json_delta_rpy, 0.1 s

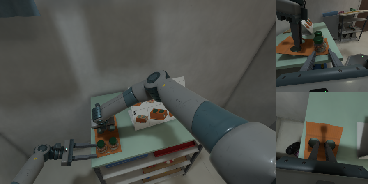R 693 -10 38, 33 -4 -94, -9 -100 1, 25. L 578 81 18, -8 -92 -39, -100 9 0, 55. Base. Camera 136 -28 797, 71 -27 -65, -35 -94 0

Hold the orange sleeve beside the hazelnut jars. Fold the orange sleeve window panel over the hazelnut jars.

{"right": {"position": {"x": -4.4, "y": 0.1, "z": 5.7}, "rotation": {"roll": -0.2, "pitch": -5.1, "yaw": 0.0}, "grip": 0.00}}
